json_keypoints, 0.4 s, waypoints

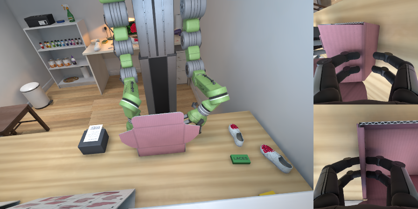R 490 -148 43, 0 0 -100, 0 100 0, 5, tips 17 -14 131, 18 6 128, -18 6 128, -18 -15 132. L 490 84 76, 0 -56 -83, 0 83 -56, 26, tips 18 22 131, 18 -20 129, -18 -20 129, -18 22 131. Base. Camera 983 -29 683, -77 -1 -64, 6 99 -9
{"right": {"points": [489.0, -147.8, 162.7, 489.5, -160.6, 42.8, 489.6, -135.9, 42.7], "thumb": [17.4, -14.5, 131.2], "index": [18.4, 6.2, 127.8], "middle": [-18.4, 6.2, 127.8], "ring": [-18.4, -14.6, 131.8]}, "left": {"points": [490.0, 151.6, 175.3, 490.3, 103.1, 63.2, 490.2, 65.2, 88.9], "thumb": [18.5, 22.3, 130.6], "index": [18.4, -19.5, 128.9], "middle": [-18.4, -20.4, 128.9], "ring": [-18.4, 22.0, 130.8]}, "base": [0.0, 0.0, 0.000]}

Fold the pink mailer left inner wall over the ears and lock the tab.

{"right": {"points": [488.1, -147.5, 159.4, 488.4, -157.8, 39.4, 488.4, -137.8, 39.3], "thumb": [17.9, 0.6, 122.0], "index": [19.4, -11.7, 114.9], "middle": [-17.4, -11.7, 113.9], "ring": [-17.4, 10.5, 115.8]}, "left": {"points": [489.6, 112.0, 175.3, 489.7, 102.5, 53.0, 489.6, 54.1, 67.2], "thumb": [18.4, 22.3, 130.6], "index": [18.4, -23.3, 131.5], "middle": [-18.4, -24.1, 132.2], "ring": [-18.4, 22.1, 130.7]}}
